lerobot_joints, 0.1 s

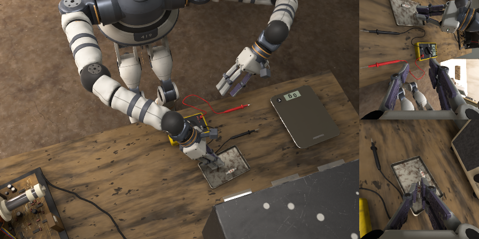R joints 116 3 82 50 -75 -47 149, 627 84 45, 39 51 -77, 91 -33 24, 9. L joints 110 69 110 109 -64 -71 -141, 432 192 133, 23 -63 -74, -11 -77 63, 47. Torso joints 384. Camera 944 -151 1085, -43 15 -89, 30 95 1
{"right_j1.pos": 116.1, "right_j2.pos": 3.2, "right_j3.pos": 81.6, "right_j4.pos": 50.0, "right_j5.pos": -75.1, "right_j6.pos": -47.2, "right_j7.pos": 148.7, "right_grip.pos": 8, "left_j1.pos": 109.8, "left_j2.pos": 69.3, "left_j3.pos": 110.2, "left_j4.pos": 109.3, "left_j5.pos": -63.8, "left_j6.pos": -70.8, "left_j7.pos": -140.8, "left_grip.pos": 39, "t1.pos": 384.1}

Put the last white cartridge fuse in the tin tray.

{"right_j1.pos": 114.8, "right_j2.pos": 2.7, "right_j3.pos": 80.9, "right_j4.pos": 49.1, "right_j5.pos": -75.4, "right_j6.pos": -45.6, "right_j7.pos": 148.0, "right_grip.pos": 18, "left_j1.pos": 109.9, "left_j2.pos": 69.3, "left_j3.pos": 110.2, "left_j4.pos": 109.3, "left_j5.pos": -63.8, "left_j6.pos": -70.8, "left_j7.pos": -140.8, "left_grip.pos": 39, "t1.pos": 384.1}
